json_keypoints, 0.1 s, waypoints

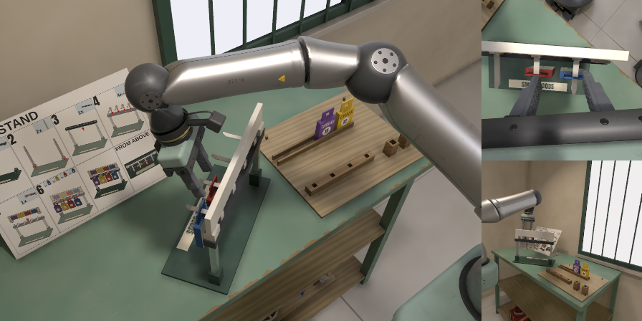R 514 335 282, -24 -22 -95, -70 71 1, 52. Camera 25 591 980, 53 -37 -76, -58 -82 0
{"arm": {"points": [542.0, 360.9, 395.3, 539.1, 309.3, 281.2, 488.2, 360.5, 282.1]}}

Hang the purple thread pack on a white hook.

{"arm": {"points": [546.7, 318.4, 420.6, 554.2, 268.6, 305.9, 493.8, 308.2, 307.5]}}
